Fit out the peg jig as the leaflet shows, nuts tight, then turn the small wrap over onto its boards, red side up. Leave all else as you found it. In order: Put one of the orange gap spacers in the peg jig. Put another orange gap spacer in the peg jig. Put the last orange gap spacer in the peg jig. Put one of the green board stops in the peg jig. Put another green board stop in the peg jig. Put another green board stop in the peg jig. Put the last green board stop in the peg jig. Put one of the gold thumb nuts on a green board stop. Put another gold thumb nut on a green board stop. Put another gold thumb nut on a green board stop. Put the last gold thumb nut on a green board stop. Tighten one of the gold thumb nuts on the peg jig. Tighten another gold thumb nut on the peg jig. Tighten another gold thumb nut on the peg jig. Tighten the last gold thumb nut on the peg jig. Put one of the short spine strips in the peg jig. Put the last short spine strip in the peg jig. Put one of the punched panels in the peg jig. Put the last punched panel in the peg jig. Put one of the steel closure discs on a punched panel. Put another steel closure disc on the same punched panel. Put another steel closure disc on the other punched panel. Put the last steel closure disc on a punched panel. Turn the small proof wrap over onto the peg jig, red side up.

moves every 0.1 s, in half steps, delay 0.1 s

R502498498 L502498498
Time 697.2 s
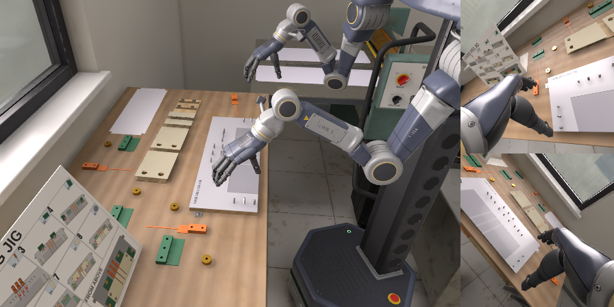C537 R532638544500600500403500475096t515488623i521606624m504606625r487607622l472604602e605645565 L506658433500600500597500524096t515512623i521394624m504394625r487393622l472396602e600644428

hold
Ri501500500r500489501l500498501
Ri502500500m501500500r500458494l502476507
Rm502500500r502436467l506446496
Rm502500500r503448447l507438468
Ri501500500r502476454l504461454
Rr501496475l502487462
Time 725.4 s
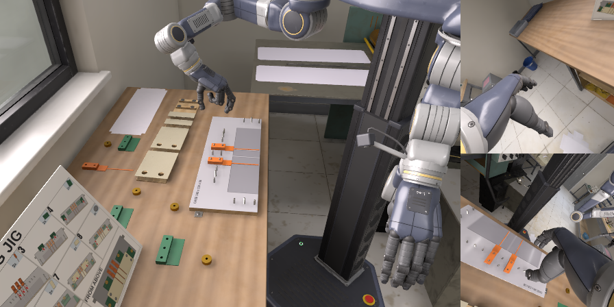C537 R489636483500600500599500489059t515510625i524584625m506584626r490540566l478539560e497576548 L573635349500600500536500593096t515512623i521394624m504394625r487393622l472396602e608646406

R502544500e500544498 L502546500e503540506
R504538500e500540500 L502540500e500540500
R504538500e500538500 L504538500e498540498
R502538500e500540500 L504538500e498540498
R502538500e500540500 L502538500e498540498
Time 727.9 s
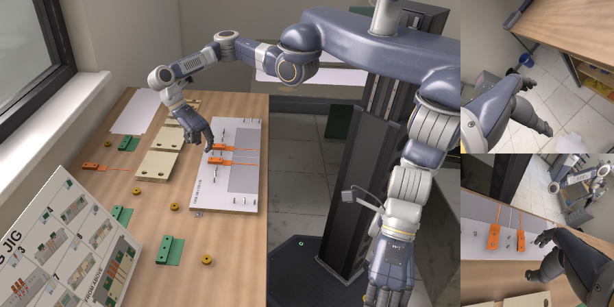C537 R473669482500600500582500442063t515508625i524585625m506586626r490540566l478539560e499612550 L573667349500600500536500593096t515512623i521394624m504394625r487393622l472396602e608681405

R430500498500566500500e507502507
R430500498500566502500e507502507
R430500496500566502500e507502507
R430498496500564502500e502498502
R430498496500564502500e502494502
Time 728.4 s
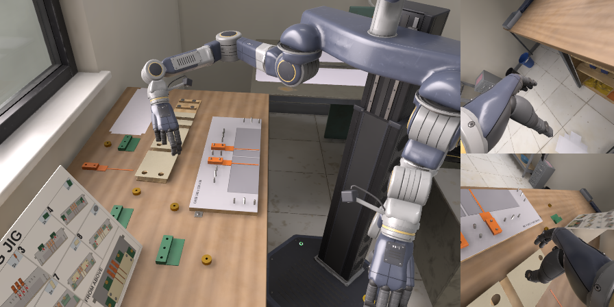C537 R453669482501600500530500405063t515508625i524585625m506586626r490540566l478539560e501613552 L573667349500600500536500593096t515512623i521394624m504394625r487393622l472396602e608681405

R430498496500566502500e502492502
R432498496500566502500e496488498
R432500496502566502500e494484496
R430500496502566502500e489476489
R430498496500566502500e481470482
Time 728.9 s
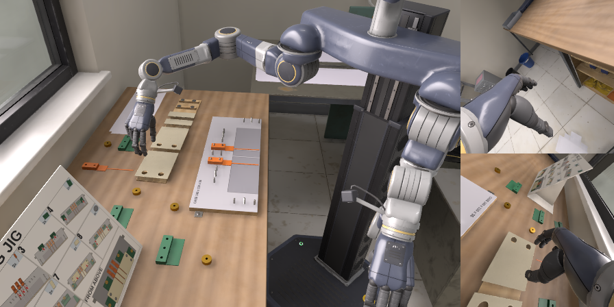C537 R432669481501600500467501405063t515508625i524585625m506586626r490540566l478539560e500610551 L573667349500600500536500593096t515512623i521394624m504394625r487393622l472396602e607681405

R430498496500566502500e480462478
R432500494500564502500e473456468
R432500494502564502500e464450453
R430500494502566500500e461450441
R430498494500566502500e458452428
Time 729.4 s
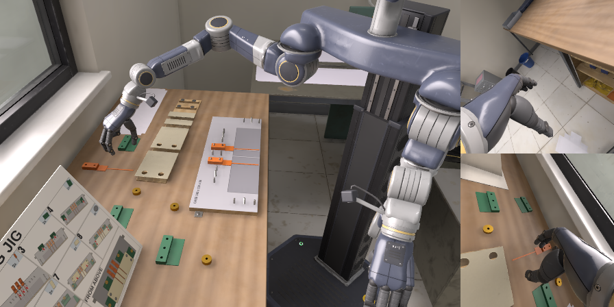C537 R412670480501600500418501443063t515508625i524586625m506586626r490540566l478539560e493599543 L573667349500600500536500593096t515512623i521394624m504394625r487393622l472396602e608681405

R432498496502566502500
R436498497502566502500e460486420
R446502496502562502500e464508427
R456510496502552502500e470516431
R468520497502530502500
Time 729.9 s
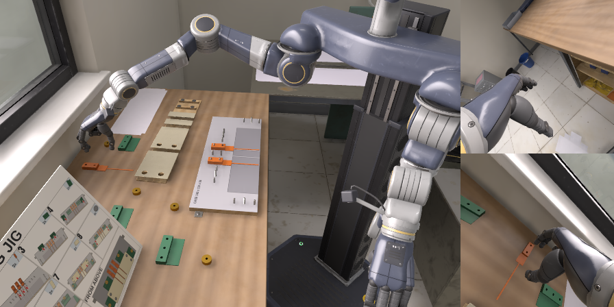C537 R394670479501600499400501501063t515508625i524586625m506586626r490540566l478539560e483593524 L573667349500600500536500593096t515512623i521394624m504394625r487393622l472396602e608681405

R482524499502510500500
R492516499
hold
hold
R504498500
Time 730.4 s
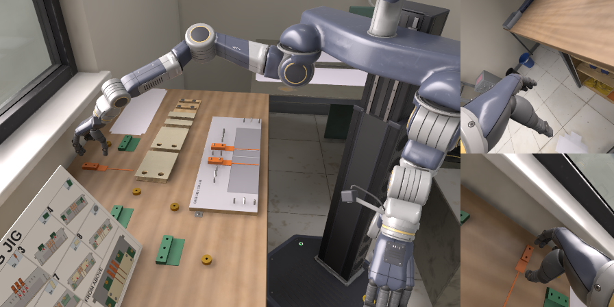C537 R389675479501600500400501510063t515508625i524586625m506586626r490540566l478539560e479598517 L573667349500600500536500593096t515512623i521394624m504394625r487393622l472396602e608681405

hold
hold
R496510500
R486522501
R478530500500498502500
R476534500
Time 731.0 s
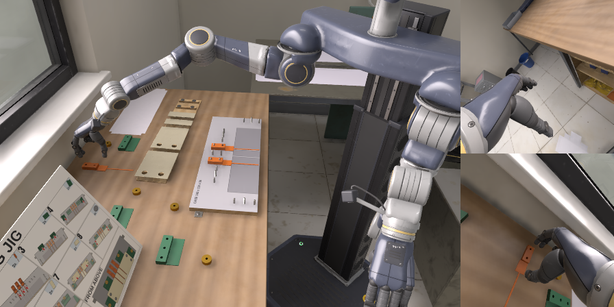C537 R387678479500600500400500509063t515508625i524586625m506586626r490540566l478539560e478603514 L573667349500600500536500593096t515512623i521394624m504394625r487393622l472396602e608681405

R484534503
R494530502
R500524500
R504520498
R504512500
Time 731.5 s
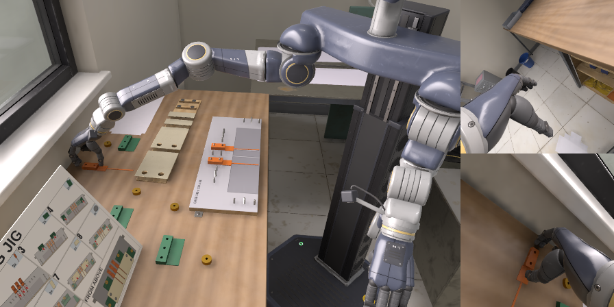C537 R383687480500600500400500509063t515508625i524586625m506586626r490540566l478539560e477610510 L573667349500600500536500593096t515512623i521394624m504394625r487393622l472396602e608681405

hold
hold
Rt499504500i500496500m500495500
Rt499505500i500495500
Rm500495500
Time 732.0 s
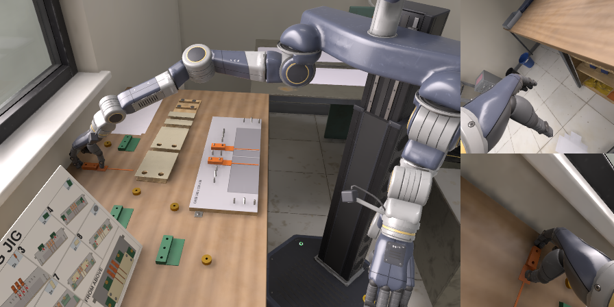C537 R383688480500600500400500509061t515508625i524584625m506584626r490540566l478539560e477611510 L573667349500600500536500593096t515512623i521394624m504394625r487393622l472396602e608681405

Rt500505500i500495500m500494500
Ri500495500m500494500
Rt500504500i499500500m500499499
Rt500504500i500501500
Rt500505500
Rt500505500
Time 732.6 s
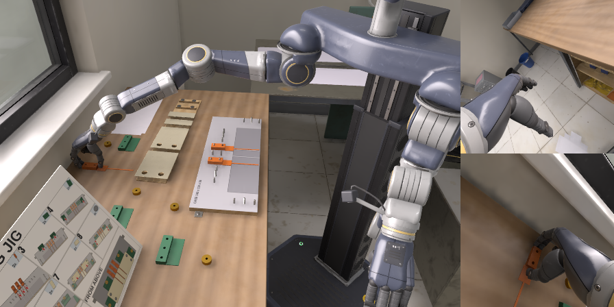C537 R384688480500600500400500509052t515513625i524580626m506579625r490540566l478539560e477611510 L573667349500600500536500593096t515512623i521394624m504394625r487393622l472396602e608681405

Rt500505500
Rt500505500
hold
Rt500501500
Rt501507499i499496500m500496500r500500499l500500499
Rt501515497i499491499m500492499r500500497l501500497
Rt502522495i499488498m500489497
R502496500r500500497l501501497
R502478500t501522495i499489498m499489497r500500497l501501497
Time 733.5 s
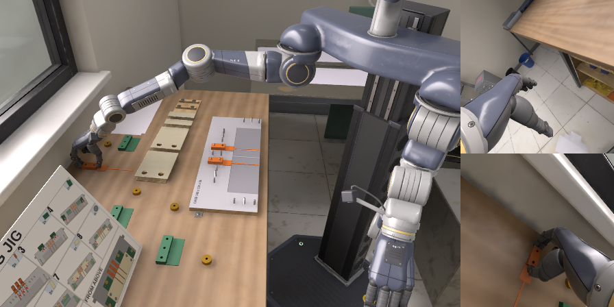C537 R384688480500600500400500509045t515519624i524578625m507578625r490540563l479539557e477611510 L573667349500600500536500593096t515512623i521394624m504394625r487393622l472396602e608681405

R506454498e499464508
R518430497r500500497l500500498e506440521
R532420497r500500497l500500498e510432529
R532432499
R524454500r500501497l500501498
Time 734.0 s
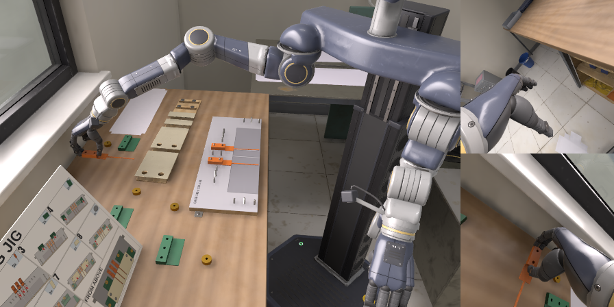C537 R388673479499600500400499509045t515519624i523578625m506578625r490540559l479540554e479599515 L573667349500600500536500593096t515512623i521394624m504394625r487393622l472396602e608681405

R512478499
R504492498
Rr499501499l500501499
hold
hold
hold
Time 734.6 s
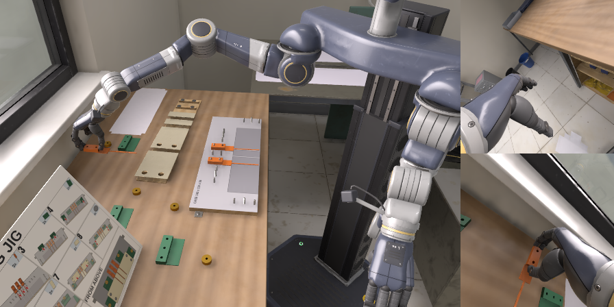C537 R390669479500600500400500509045t515519624i523578625m506578625r490542556l478541551e480594518 L573667349500600500536500593096t515512623i521394624m504394625r487393622l472396602e608681405

B497500495
B489500482
B478500464
B469501450
B465501443
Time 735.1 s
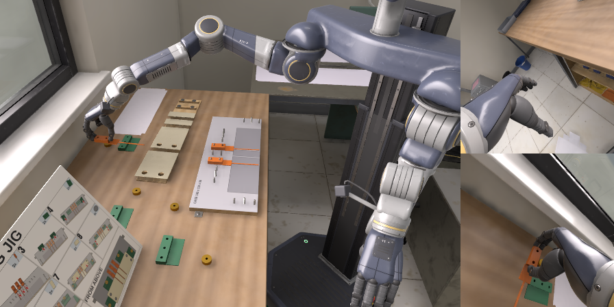C537 R398669505500600500402500519045t515519624i523578625m506578625r490542556l478541551e493594535 L568668357500600500545500589096t515512623i521394624m504394625r487393622l472396602e608681410

B465501443
B470501451
B479500465
B491500484
hold
